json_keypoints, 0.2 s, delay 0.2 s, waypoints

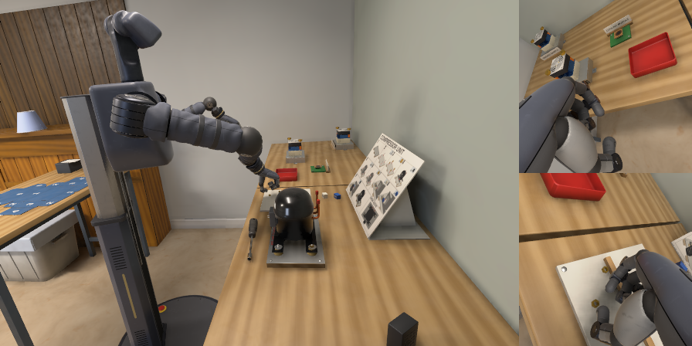R 520 127 28, 0 0 -100, 96 29 0, 10, tips 17 29 107, 18 65 108, 6 43 74, -10 40 66, -21 39 60. L 429 480 232, 0 0 -100, -100 0 0, 17, tips 17 -24 107, 17 -70 108, 6 -43 74, -10 -40 66, -21 -39 59. Base. Camera 219 -1053 538, 20 92 -32, 97 -24 -8
{"right": {"points": [519.8, 127.0, 147.7, 505.4, 122.9, 27.7, 533.8, 131.3, 27.6], "thumb": [17.3, 29.3, 106.6], "index": [17.6, 64.5, 107.5], "middle": [6.0, 43.4, 74.2], "ring": [-9.7, 40.2, 66.1], "little": [-21.4, 39.4, 59.5]}, "left": {"points": [429.1, 480.0, 351.9, 410.8, 479.8, 231.9, 447.9, 479.8, 232.0], "thumb": [17.1, -24.4, 106.6], "index": [17.2, -69.6, 107.8], "middle": [6.3, -43.4, 73.8], "ring": [-9.6, -40.4, 65.8], "little": [-21.2, -38.5, 59.3]}, "base": [0.0, 0.0, 0.000]}

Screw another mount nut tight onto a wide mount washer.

{"right": {"points": [519.7, 126.0, 130.5, 505.8, 122.1, 10.5, 534.0, 130.5, 10.5], "thumb": [17.2, 28.8, 106.5], "index": [17.3, 64.9, 107.4], "middle": [5.9, 43.5, 74.3], "ring": [-9.8, 40.4, 65.9], "little": [-21.1, 39.5, 59.2]}, "left": {"points": [428.8, 479.6, 351.6, 410.1, 479.6, 231.6, 447.3, 480.1, 231.6], "thumb": [17.2, -24.4, 106.6], "index": [17.1, -69.7, 107.7], "middle": [6.3, -43.5, 73.9], "ring": [-9.6, -40.6, 65.9], "little": [-20.9, -38.5, 59.3]}, "base": [-0.1, 0.0, -0.001]}
